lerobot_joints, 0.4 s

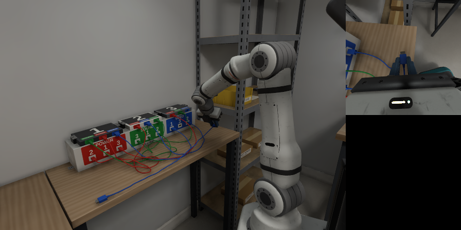R joints 35 5 117 -44 51 92, 368 -363 93, -11 -58 -80, -98 18 1, 18. Torso joints 309. Camera 94 611 481, 44 -84 -31, -89 -45 -5
{"j1.pos": 34.9, "j2.pos": 5.0, "j3.pos": 116.7, "j4.pos": -44.2, "j5.pos": 51.3, "j6.pos": 91.9, "grip.pos": 16, "t1.pos": 309.2}

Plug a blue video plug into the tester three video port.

{"j1.pos": 38.5, "j2.pos": -0.3, "j3.pos": 113.3, "j4.pos": -32.9, "j5.pos": 41.4, "j6.pos": 57.0, "grip.pos": 0, "t1.pos": 309.1}
